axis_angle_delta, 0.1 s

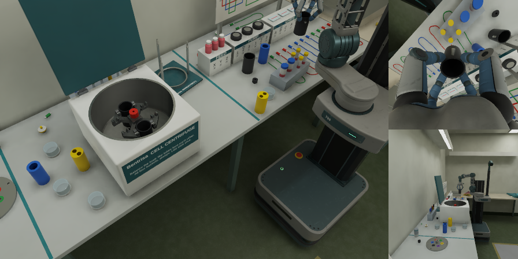R -120 -422 291, 0 0 -100, 13 -99 0, 52, tips 0 -37 156, 35 0 156, 0 34 156, -35 0 157. Base. Camera 1082 302 1053, -39 -51 -77, -79 62 -1

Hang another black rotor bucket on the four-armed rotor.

position: 4.7 -0.5 3.1; rotation: 0.13 -0.10 0.99 3.0; gripper: 3.7; thumb: 0.0 1.8 -0.7; index: -2.8 0.0 -1.2; middle: 0.0 -2.7 -1.2; ring: 2.8 0.0 -1.3
base: 0.0 0.0 0.0
